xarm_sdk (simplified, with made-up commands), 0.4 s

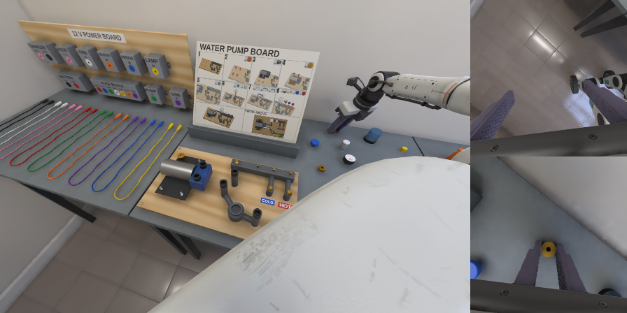R 369 -738 17, 26 -10 -96, -34 -94 0, 26. L 330 430 270, 0 0 -100, 0 -100 0, 128. Base. Head -34 49. Camera 134 -44 507, 54 -37 -76, -56 -83 0
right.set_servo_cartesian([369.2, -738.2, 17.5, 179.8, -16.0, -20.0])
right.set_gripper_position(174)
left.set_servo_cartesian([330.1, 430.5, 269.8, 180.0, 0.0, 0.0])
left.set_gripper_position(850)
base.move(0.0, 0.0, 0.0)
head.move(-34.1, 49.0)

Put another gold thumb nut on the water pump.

right.set_servo_cartesian([368.7, -738.9, 17.4, 179.8, -16.0, -20.0])
right.set_gripper_position(1)
base.move(-0.1, 0.0, 0.0)
